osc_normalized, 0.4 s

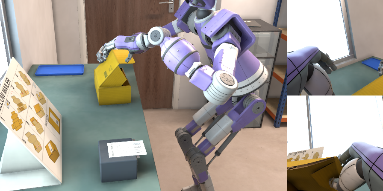R 553 -52 959, 36 82 -45, 78 0 62, 2, tips 15 40 122, 23 56 124, 4 58 124, -13 59 121. L 523 144 1050, 26 -51 -82, -89 20 -41, 69, tips 15 -5 125, 21 -89 125, 4 -89 125, -13 -90 122. Base. Camera 689 1401 1480, -20 -88 -44, -98 21 2

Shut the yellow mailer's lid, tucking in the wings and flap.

[0.000, 0.000, 0.000, 0.000, 0.000, 0.000, 1.00, 0.000, 0.000, 0.000, 0.000, 0.000, 0.000, 0.000, 0.000, 0.000, 0.000, 0.000, 0.000, -0.063, -0.425, 0.043, 0.192, 0.087, 0.394, -0.45, 0.000, 0.000, 0.000, 0.000, 0.000, 0.000, 0.000, 0.000, 0.000, 0.000, 0.000, 0.000, 0.000, 0.000, 0.000]
